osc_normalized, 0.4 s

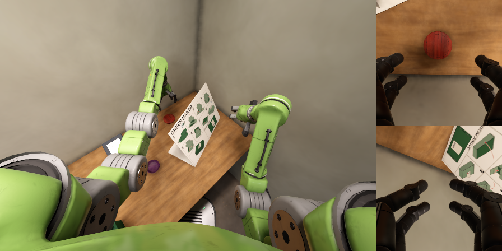R 512 -205 280, 59 3 -81, 12 98 13, 29, tips 18 -23 147, 18 23 147, -18 22 147, -18 -22 147. L 658 198 173, -1 0 -100, -71 70 0, 99, tips 18 58 147, 18 -58 147, -18 -57 147, -18 57 147. Base. Camera 105 6 763, 56 5 -83, 9 -100 0

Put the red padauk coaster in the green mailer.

[0.000, 0.000, 0.000, 0.000, 0.000, 0.000, 0.53, 0.000, 0.000, 0.000, 0.000, 0.000, 0.000, 0.000, 0.000, 0.000, 0.000, 0.000, 0.000, -0.006, 0.006, -0.177, 0.000, 0.000, 0.000, -0.58, 0.000, 0.000, 0.000, 0.000, 0.000, 0.000, 0.000, 0.000, 0.000, 0.000, 0.000, 0.000, 0.000, 0.000, 0.000]
